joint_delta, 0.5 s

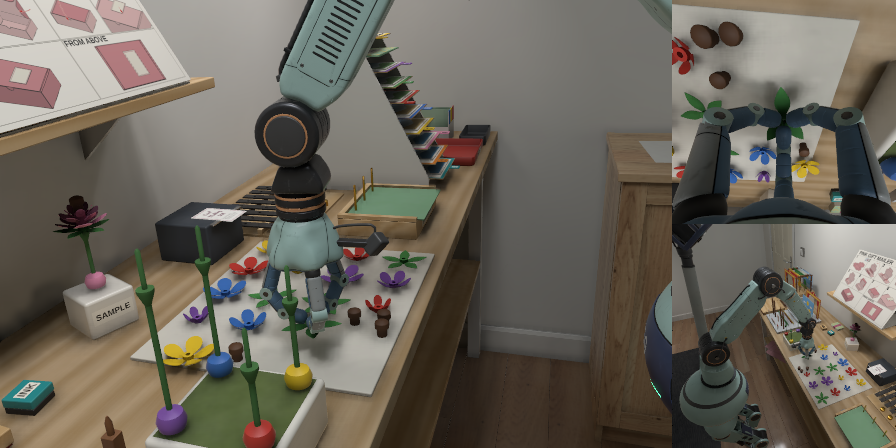R joints -7 36 105 -2 31 -55, 471 62 847, 1 0 -100, 43 90 0, 9, tips 0 -12 132, 11 6 132, -11 6 132. Torso joints 284. Base. Camera 191 677 1236, 34 -87 -36, -94 -33 -7

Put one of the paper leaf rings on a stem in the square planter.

R500494499501508499491t500501499i498499498m502498498 B500500500
